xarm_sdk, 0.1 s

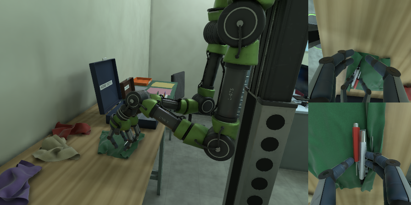R 485 -25 851, 0 0 -100, -100 -1 0, 26, tips 0 -22 145, 12 21 147, -12 20 146. L 475 132 902, 0 -5 -100, 100 7 0, 25, tips 0 22 145, 12 -21 146, -12 -21 146. Base. Camera 219 847 1356, 15 -94 -31, -98 -18 5
right.set_servo_cartesian([485.1, -25.4, 851.0, 179.9, 0.0, -89.6])
right.set_gripper_position(173)
right.move_thumb(0.0, -22.3, 145.4)
right.move_index(11.5, 21.2, 146.8)
right.move_middle(-11.5, 19.9, 146.4)
left.set_servo_cartesian([475.3, 132.0, 902.2, -179.9, 2.9, 94.1])
left.set_gripper_position(171)
left.move_thumb(0.0, 21.9, 145.5)
left.move_index(11.5, -20.7, 146.5)
left.move_middle(-11.5, -20.6, 146.3)
base.move(0.0, 0.0, 0.0)

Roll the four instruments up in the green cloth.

right.set_servo_cartesian([481.8, -25.6, 850.3, 179.8, 0.0, -89.6])
right.set_gripper_position(160)
right.move_thumb(0.0, -20.8, 145.2)
right.move_index(11.5, 20.1, 146.7)
right.move_middle(-11.5, 20.7, 146.5)
left.set_gripper_position(173)
left.move_thumb(0.0, 22.2, 145.5)
left.move_index(11.5, -20.8, 146.2)
left.move_middle(-11.5, -20.9, 146.4)
base.move(-0.1, -0.1, 0.0)
